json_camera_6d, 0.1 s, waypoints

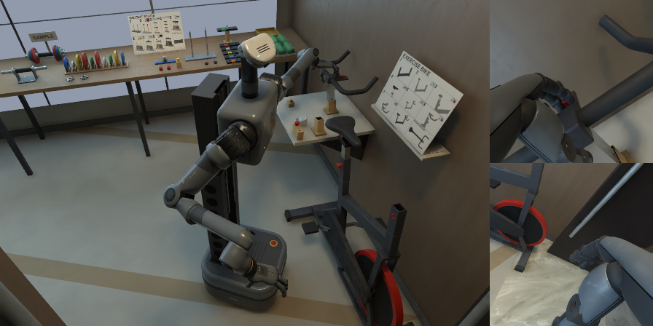R 74 424 1203, 2 74 67, 100 0 -4, 96, tips 17 -13 122, 29 106 123, 6 107 125, -18 107 121. L 513 -514 2090, 36 69 63, -91 40 8, 72, tips 17 -5 124, 28 -96 125, 6 -91 124, -17 -91 121. Base. Camera 2011, -3 -75 -66
{"right": {"position": [0.074, 0.424, 1.203], "rotation": [0.029, -0.667, 0.744, 0.999, 0.002, -0.037], "gripper": 0.096, "thumb": [0.017, -0.013, 0.122], "index": [0.029, 0.106, 0.123], "middle": [0.006, 0.107, 0.125], "ring": [-0.018, 0.107, 0.121]}, "left": {"position": [0.513, -0.514, 2.090], "rotation": [0.201, 0.604, -0.771, -0.913, 0.401, 0.076], "gripper": 0.072, "thumb": [0.017, -0.005, 0.124], "index": [0.028, -0.096, 0.125], "middle": [0.006, -0.091, 0.124], "ring": [-0.017, -0.091, 0.121]}, "base": [0.000, 0.000, 0.000]}

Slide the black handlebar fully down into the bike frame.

{"right": {"position": [0.074, 0.425, 1.203], "rotation": [0.029, -0.667, 0.744, 0.999, 0.002, -0.037], "gripper": 0.096, "thumb": [0.017, -0.013, 0.122], "index": [0.029, 0.106, 0.124], "middle": [0.006, 0.107, 0.125], "ring": [-0.018, 0.107, 0.121]}, "left": {"position": [0.513, -0.512, 2.092], "rotation": [0.202, 0.605, -0.770, -0.913, 0.402, 0.076], "gripper": 0.058, "thumb": [0.017, -0.011, 0.123], "index": [0.028, -0.088, 0.125], "middle": [0.006, -0.083, 0.124], "ring": [-0.016, -0.083, 0.121]}, "base": [0.000, 0.000, 0.000]}
